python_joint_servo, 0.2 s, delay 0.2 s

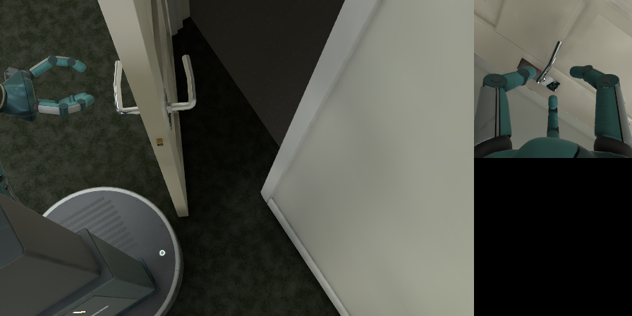R joints 16 -18 139 -39 -115 70, 189 -245 1051, -26 -93 -26, -7 -25 97, 65, tips 0 -41 153, 35 20 153, -35 20 153. Torso joints 774. Camera -313 -243 2053, 20 -18 -96, -54 -84 5
arm.servo_j([0.283, -0.308, 2.430, -0.685, -2.011, 1.220])
arm.gripper.move(0.065)
arm.move_thumb(0.000, -0.041, 0.153)
arm.move_index(0.035, 0.020, 0.153)
arm.move_middle(-0.035, 0.020, 0.153)
torso.move(0.774)

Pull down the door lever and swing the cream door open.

finish()
